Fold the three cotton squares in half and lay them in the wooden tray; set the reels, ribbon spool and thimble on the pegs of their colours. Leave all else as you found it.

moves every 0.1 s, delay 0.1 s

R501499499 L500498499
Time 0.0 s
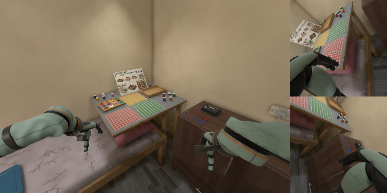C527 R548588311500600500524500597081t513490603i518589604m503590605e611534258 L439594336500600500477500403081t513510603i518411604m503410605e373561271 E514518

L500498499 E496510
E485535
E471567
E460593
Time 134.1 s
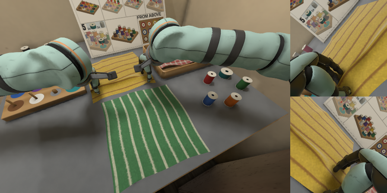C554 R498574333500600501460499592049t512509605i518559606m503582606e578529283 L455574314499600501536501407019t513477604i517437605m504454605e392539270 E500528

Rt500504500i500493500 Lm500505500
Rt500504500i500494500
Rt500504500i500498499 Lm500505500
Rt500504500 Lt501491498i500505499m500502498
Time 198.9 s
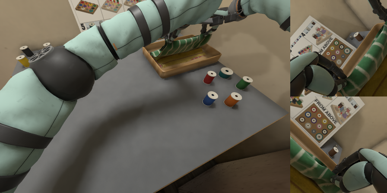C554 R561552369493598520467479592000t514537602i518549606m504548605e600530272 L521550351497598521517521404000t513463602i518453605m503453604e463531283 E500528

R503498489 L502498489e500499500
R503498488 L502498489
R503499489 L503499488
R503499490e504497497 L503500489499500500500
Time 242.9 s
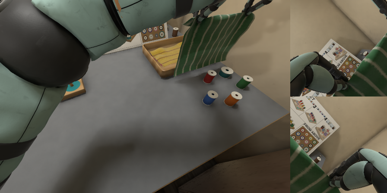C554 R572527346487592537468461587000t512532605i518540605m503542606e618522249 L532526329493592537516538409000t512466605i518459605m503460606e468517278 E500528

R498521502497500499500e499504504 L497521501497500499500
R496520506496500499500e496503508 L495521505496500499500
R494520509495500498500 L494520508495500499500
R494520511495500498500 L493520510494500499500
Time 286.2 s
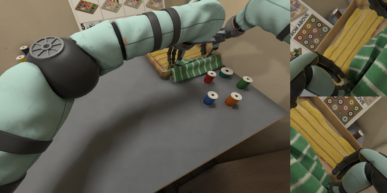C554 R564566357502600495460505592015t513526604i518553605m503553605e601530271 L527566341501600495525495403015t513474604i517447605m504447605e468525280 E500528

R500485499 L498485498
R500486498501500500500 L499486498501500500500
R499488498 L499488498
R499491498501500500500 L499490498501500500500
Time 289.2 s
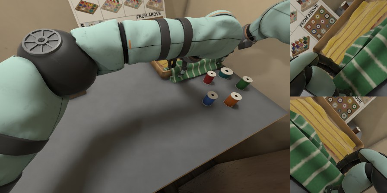C554 R571570351500600500460500592030t512518604i518561605m503561605e611533262 L528570332500600501540501409030t512482604i517439605m504439605e467524280 E500528

R498499501t500505500i500495500m500495500 L498498501t500495500i500504500m500505500
R498499501t500505500 L497498502499501500500i500504500
R498498501500500499500t500505500i500495500m500495500 L497498501t500496500i500504500m500505500
Rt500504500i500495500m500495500 Lt500496500i500504500m500505500
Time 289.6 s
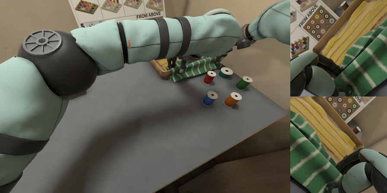C554 R571570352500600500460500592020t513523604i518556605m503556605e610533263 L527570333500600500540500408021t513477604i517443605m504444605e467524280 E500528

Rt500504500i500495500m500495500 Li500504500m500505500
Rt500504500i500495500m500495500 Lt500497500i500504500m500505500
Rt500504500i500495500m500495500 L499499499t500496500i500504500m500505500
Rt500504500i500495500m500495500 Lt500496500i500505500m500505500
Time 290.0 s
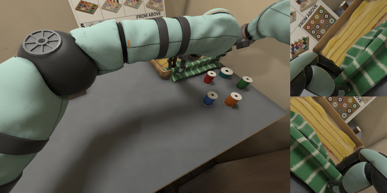C554 R571570352500600500460500592009t513528604i518550605m503550605e610533263 L527570333500600500540500408012t513474604i517448605m504450605e467524280 E500528

Rt500504500i500495500m500495500 Lt500496500i500505500m500505500
Rt500505500i500494500m500494500 Lt500496500i500505500m500505500
Rt500506499i500493499m500493499 Lt500495500i500505500m500506499
Rt500503499m501497498 L499498498t500494500i500506500m500501499
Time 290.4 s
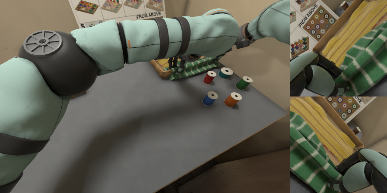C554 R571570352500600500460500592006t512529605i518547607m503548607e610533263 L527570333500600500540500408006t513471605i518453606m503453607e467524280 E500528

Rt500506498m501495497 Li500507499
Rm501495498 Li500504498m500504498
Lt500494498i500506498m500506499
hold
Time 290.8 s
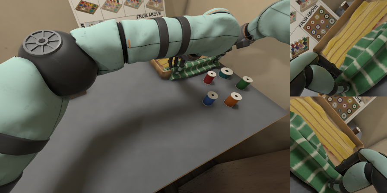C554 R571570352500600500460500592006t512529605i518547607m503547607e610533263 L527570333500600500540500408005t513471606i518453606m503453606e467524280 E500528

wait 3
R499498498 L499498498
R500497498 L499496498
R500495498 L499495498
R499494498 L499494498
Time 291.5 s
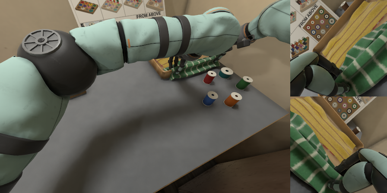C554 R571569352500600500460500592006t512528605i518546607m503547607e610533263 L527569333500600500540500408005t512472606i519454606m503455607e467524280 E500528

R499494498 L499493498
R499494498 L499494498
R499494498 L499494498
R499494499 L499494498
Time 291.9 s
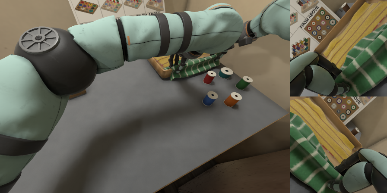C554 R571568352500600500460500592006t512528605i518546607m503547607e610532263 L527568333500600500540500408005t512472606i519454606m503455607e467523280 E500528

R499494499 L499494498
R499494498 L498494498
R499494498e497497503 L498494498
R499495498 L499495498500499500500
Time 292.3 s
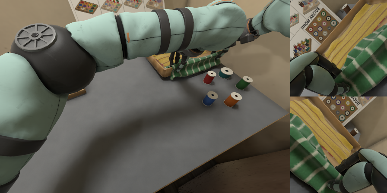C554 R571565351500600500460500592005t512528605i518546606m503546607e610530263 L527565332500600500540500408005t512472606i519454606m503455607e467522279 E500528

R500496498 L499496498
hold
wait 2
R499499499
R499500499 L498500498
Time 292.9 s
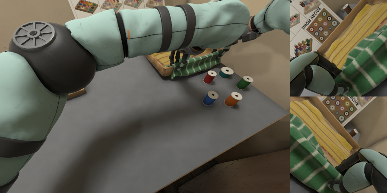C554 R571565351500600500460500592005t512528605i518546606m503546607e610530263 L528565332500600500540500409005t512472606i519455606m503455607e468521279 E500528

R499501499 L498502499
R499502499 L498502499
R499503499 L498502499
R499503499 L499503499501500500500
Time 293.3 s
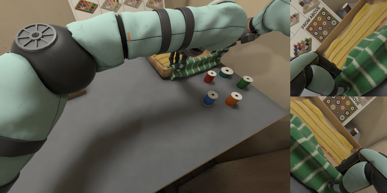C554 R571566351500600500460500592005t512528605i518546606m504546607e610531263 L527566332500600500540500409005t512472606i519455606m503455607e468522280 E500528

R499502499 L499503498
R499502499 L498502498
R499501499499499500500 L498501499
R499501499 L498501499
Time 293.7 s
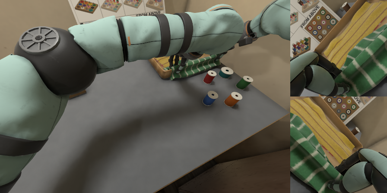C554 R571568352500600500460500592005t512528605i518545606m504546607e610531263 L527568332500600500540500409005t512472606i519455606m503455607e467523280 E500528

R499500499500500500500
R499500499 L499500498
hold
hold
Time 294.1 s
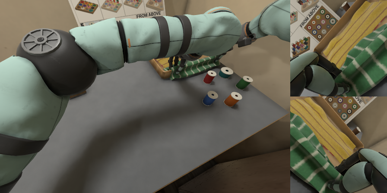C554 R571569352500600499460501591005t512528605i518545606m504546607e610532264 L527569333500600501540501409005t512472606i518455606m503455607e468524280 E500528

R499500499
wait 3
Li499503499
R500500498t501505499i500499499m500499499 L500500497500501500500t500495498i499501499m500501498
R500500497501501500500t501502499i500502499m500502498 Lt500497499i500497500m500497499
Rt500501499i500504499m500504499 L500499497t500500499i500495499m500495499
R500499497i499504499 L500498497499500499500
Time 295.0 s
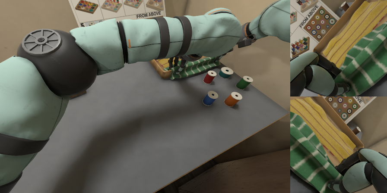C554 R571569351500600500460500592007t513528605i518547606m503548606e611532263 L528569332500600500540501408006t512471605i518453606m503453606e468524280 E500528

Lm501497499
L498498498500500500500i500499500m500499500
hold
hold
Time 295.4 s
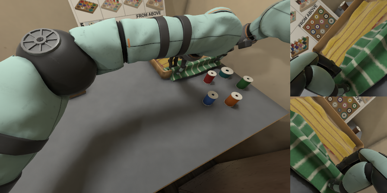C554 R572569351500600500460500592009t512529604i517551605m503550606e611532262 L528569332500600500539500408010t512472604i518449605m503449605e467523280 E500528

Ri500499500 Li500501500m500501500
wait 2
R499496499 L499497498
R499494499 L499495498
R499493499 L499493498
R499493498 L499493499
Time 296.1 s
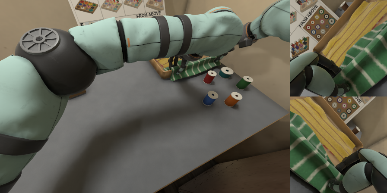C554 R571568351500600500460500592008t512529604i517550605m503550606e611531262 L528568332500600500540500408009t512472604i518450605m503450606e467523280 E500528

R499493498 L499494499
R499493499 L499494498
R499493499 L499494498
R499494498500499500500 L499495498501499500500
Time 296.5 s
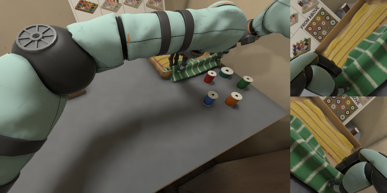C554 R571566351500600500460500592008t512529604i517550605m503550606e611530262 L528566332500600500540500408009t512472604i518450605m503450606e468522279 E500528

R499496498 L499496498
L499497498500500500500
hold
hold
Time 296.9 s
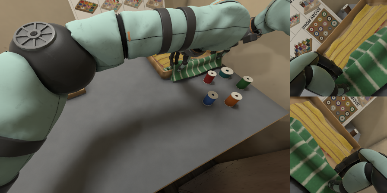C554 R571565351500600500460500591009t512529604i517550605m503550606e611530262 L528565332500600500540500408009t512472604i518450606m503450606e468521279 E500528

hold
R499497499t500503500i500496500m500495499 Lt500496500i500505499m500505499
R499496499500501499500t500504500 L498497499t500495500i500506500m500506500
Ri500495500m500494500
Rt500505500i500494500m500495500 Lt500494500i499506500m500506500
Ri500493499m500494499 Lt500493500i499508499m500508499
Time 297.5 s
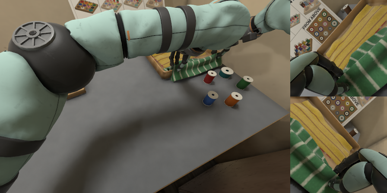C554 R571565351500600500460500592004t512530605i518548606m503547606e610530262 L528565332500600500540500408005t512470605i518453606m503453607e468521279 E500528

Rt500506500i500491498m500498499 Lt500496499i500509497m501503498
Ri500495498m500496498 Lt501487496i499510497m501508497
Rt501511496i499490496m501494497 Lt503471488i498519492m501513494
Rt501512496i499490497m501493498 Lt502477491i498515494m501511495
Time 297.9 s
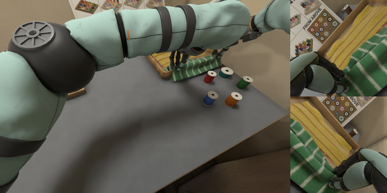C554 R571564351500600500460500592003t512531606i518546606m503546606e610530263 L528565332500600500540500408003t512470606i519455606m503454607e468521279 E500528

Lt501483494i499510496m502508496
Rm500494498 Lt502488496i501507497m502506497
hold
hold
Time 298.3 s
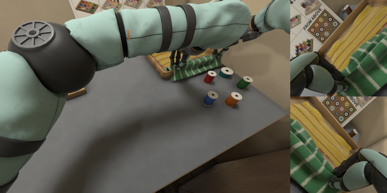C554 R571564351500600500460500592001t512531606i518544606m504544606e610530263 L528564332500600500540500408000t512468605i517457606m503456607e468521280 E500528

hold
R500500498 L500500498
R501499498 L500499498
R501498498 L500498498
R501497498 L500497497
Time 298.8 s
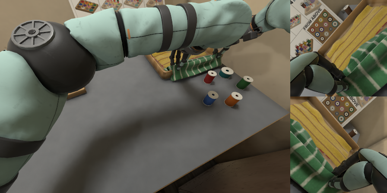C554 R572564351500600500460500592001t512531606i518544606m503544606e610530263 L528564332500600500540500408000t512468605i518457606m502456607e468521279 E500528

R501496498t501513496i499491496 L500496497
R500496498i499491497m500494497 L499496498499500500500
Rt502514495i498491496m500493497 L499497498t501487496i499508497
Rt502515495i498490496 Lt501486496i499509497m501507497
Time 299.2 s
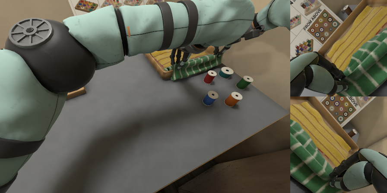C554 R572563351500600500460500592000t511532605i518542606m503544606e610529262 L528563331500600499540499408000t512468605i518457606m502456607e468520279 E500528

Rt503516495 Lt502485495i499510496
Rt503517494i499489495m501492496 Lt502484495i499511496
Rt503518493i498488495 Lt502483494m501508496
Rt503519493i498488495 Lt502481493i498512495
Rt504520492i499486494 Lt502480493i498512495
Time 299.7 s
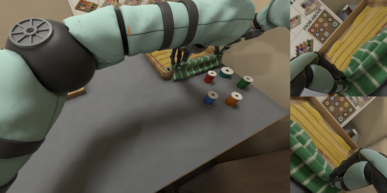C554 R572563351501600500460500592000t510533605i517543606m502544607e610529262 L528563331500600499540499408000t512469606i518457606m502457607e468520279 E500528

Rt506521492m502491496 Lt502479492i499513495m502509496
Rt506522491i500485493m502491495 Lt503478491i500514494
Rt505524490i498485493m502490495 Lt503477491m502509495
R500497499500500501500t505525490i497485493 L499498498t503475490i499515494m502510495
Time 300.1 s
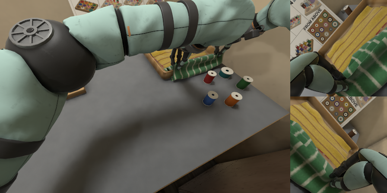C554 R572563351501600500460500592000t510533605i519540605m502544607e610529262 L528563332500600499540499408000t512469606i517458605m502457607e468520279 E500528

R500493498t505526489m502489495 L499494498501501500500t503474489i498515493
R500489498502500501500t505527488i497485492m501488494 L499489498502502500500t503473489
R499483498503499501500t505528487i497484491 L498483498503502500500t503471488i497516492m502511494
R498479498503499501500t505529486i497483491 L498479499504502501500t503471487
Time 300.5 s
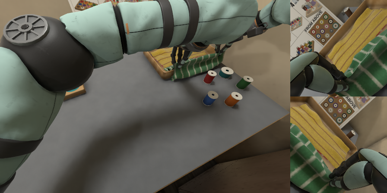C554 R572560351499600502460498592000t511533605i518540605m507544607e611528262 L528560331500600501538501408000t513469606i519458606m503457607e467518279 E500528

R499478499503500502500i497482490m497487493 L498477499504502502500t503470486i497518491
R499477499504500502500t505530485i497481490 L498477499504501502500t503470486i496520490
R499476499504500502500t505531484 L498477499504501501500t503469485m502507495
R500475499504500501500t506532483i497480489m499486492 L498476498504501501500t503468484i497521489
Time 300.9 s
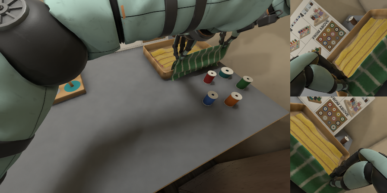C554 R571551351496600507460492591000t510533605i518541605m505544607e611526261 L528551332497600507536508407000t513467606i519457606m502462605e467514277 E500528

R499475499504500501500t506533482i497479488m500486492 L498476498504501501500t503467484i496522489m502508495
R499476499503500501500t507534482 L498476499504501501500t504466483
R500479500503500502500t507535481i497478488m500485492 L498478499504501501500t504465482i496523488m501509494
R499481500504500502500t507536480i497478487m501485491 L498481499504501502500t504464481i496523487m502509494
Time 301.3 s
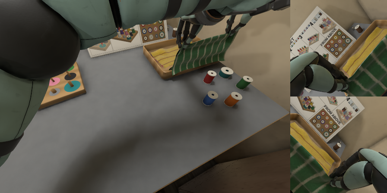C554 R572541351494599512460487591000t510533605i518540605m503543607e610524261 L527541332496599513534514407000t513467606i519457606m503462605e468509275 E500528

R498483501504500501500t507537479i496477486 L498484501504501502500t504463480i496524487m502510494
R497485504504500501500t508538478m501485491e495496504 L497486503504501501500t504462479i496525486
R495487509504500502500t508538477 L494487508504501501500
R493488513504500502500t508539476i496476485m501484490 L491489513504501501500t505461478i496526485m502510493
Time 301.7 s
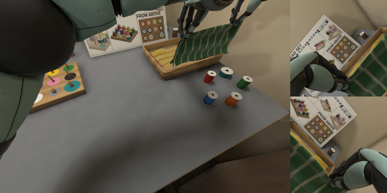C554 R571534353491598518460480590000t510533605i518539605m503543607e609522262 L527534334494598519533520408000t513467606i518457606m503462605e468508274 E500528

R492491515504500501500t508540476 L491492515503501501500t505460477i496527484m502511493
R492493515503500501500t509541475i495475484m501483490 L491494514503501501500t505459476
R494495511502501501500t509541474 L493495510503501501500t506459475i495528483m502512492
R495496507502501500500 L494496507t506458474i495529483
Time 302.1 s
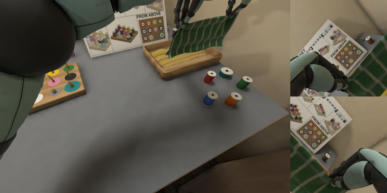C554 R568531360489597521461476589000t510534605i518539605m504543607e604522266 L524531341493597523531524408000t513467606i519457606m503462605e468508274 E500528

R497497503502500500500 L496498503501500501500
hold
Lm502512492
hold
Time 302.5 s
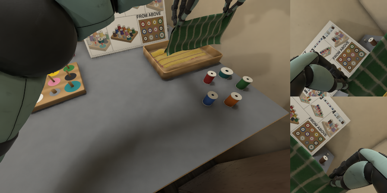C554 R567531362489597523461474588000t510534605i518539605m504543607e603522267 L523531343492597524531526408000t513467606i519457606m503462605e468509275 E500528

hold
hold
hold
hold
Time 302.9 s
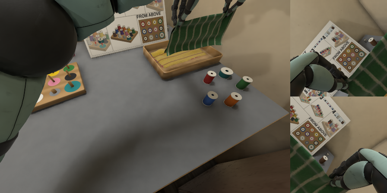C554 R567531362489597523461474588000t510534605i518539605m504543607e604522267 L523531343492597525531526408000t513467606i519457606m503462605e468509275 E500528

hold
hold
hold
R500501497499500499500 L499501496499501499500
R500504495498500499500 L499505495498501499500
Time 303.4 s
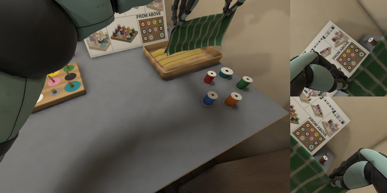C554 R567531362489597523461474589000t510534605i518539605m504543607e604522267 L523531343492597524531526408000t513467606i519457606m503462605e468509275 E500528

R500508495497500498500 L499509494497501499500
R500511494497500498500 L500511494496501499500
R500512495497500498500 L499512495496502499500
R501512496496500498500 L499513495496502499500
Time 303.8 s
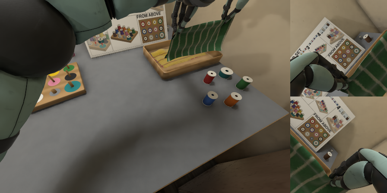C554 R567537360492598518461480590000t510534605i518539605m504543607e605523266 L524537341494598519529520406000t513467606i519457606m503462605e466511276 E500528

R500512496496500498500 L499513496496501499500
R500513497497500498500 L499514497497500499500
R500513498497500498500 L499514497497500499500
R499513499 L498512498497500499500
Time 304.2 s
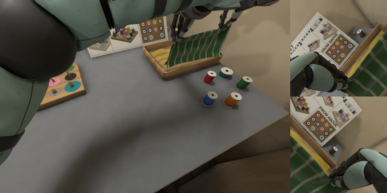C554 R568543359495599513460486591000t510534605i518539605m504543607e605525267 L524544340496599514528515405000t513467606i519457606m503462605e465513278 E500528

R498510502499500499500 L497510501498500499500
R497507505499500499500 L496507505499500499500
R494505508 L494505509
R493504511 L492505511t506457473
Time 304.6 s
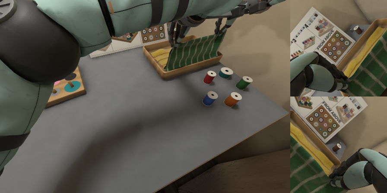C554 R567548361496599511460488591000t510534605i518539605m504543607e603527269 L523548342497599512528512405000t513467606i519457606m503462605e464516279 E500528

R493503513501500500500 L492504512501500500500
R494502512 L492503512
R494503511502500501500 L493503511502500501500
R494504510 L493504510
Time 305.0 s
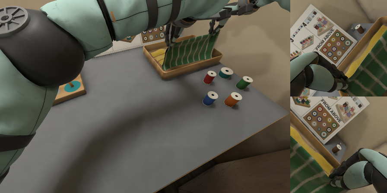C554 R564550367495599512460487591000t510534605i518539605m504543607e598528273 L520550348496599513528514405000t513467606i519457606m503462605e465519280 E500528

R495504508502501500500 L494504508
R496504506 L494504506502500500500
R497503504501500500500 L495503504
R497501503 L496502503
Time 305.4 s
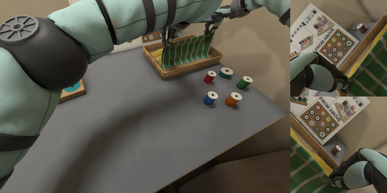C554 R563553371494599514461485591000t510534605i518539605m504543607e595530275 L519553352496599515528516405000t513467606i519457606m503462605e465521280 E500528

hold
R499499499
hold
hold
R498500500501500500500 L497501500500501500500
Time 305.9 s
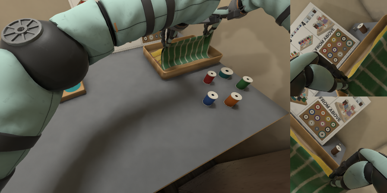C554 R562553372494599514461485591000t510534605i518539605m504543607e594530276 L519553353496599515528516405000t513467606i519457606m503462605e465521280 E500528

R497503502 L496504503501502501500
R496506505 L495506505501502501500
R495508507501500501500 L494507506501502500500
R495508507 L494508507501503500500
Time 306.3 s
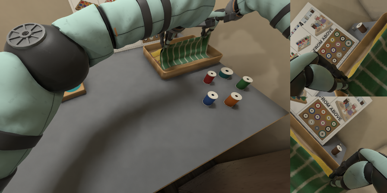C554 R561556374494599515461484591000t510534605i518539605m504543607e592531277 L518556355495599516526517405000t513467606i519457606m503462605e464522281 E500528

R495508507502500500500 L494509507
R495507507 L494508507501502500500
R495507507 L494508507
R495508507 L494508507
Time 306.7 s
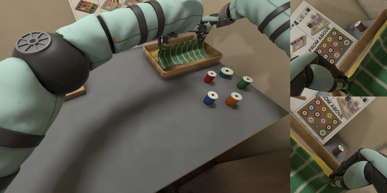C554 R559561379493598516461482590000t510534605i518539605m504543607e587534280 L515561359496598517523518404000t513467606i519457606m503462605e463526282 E500528

R495508507 L494509507500500500500
R495508507 L494509507
R495508506 L494509506
R496507505 L495508505t506458474
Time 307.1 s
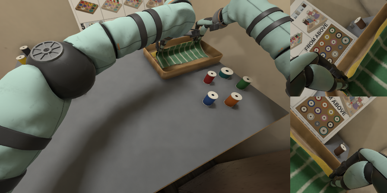C554 R557565383493598516461482590000t510534605i518539605m504543607e580536283 L514566363496598517523518404000t513466606i519457606m503462605e465529282 E500528

R497506503 L496506504
R497504501 L496504502
R498502499 L496502500
R498500498
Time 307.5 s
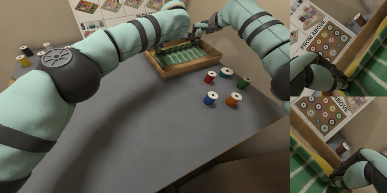C554 R557568385493598516461482590000t510534605i518539605m504543607e575537284 L513568366496598517523518404000t513466606i519457606m503462605e466531282 E500528

R499499497500500500500
L498499497
hold
hold
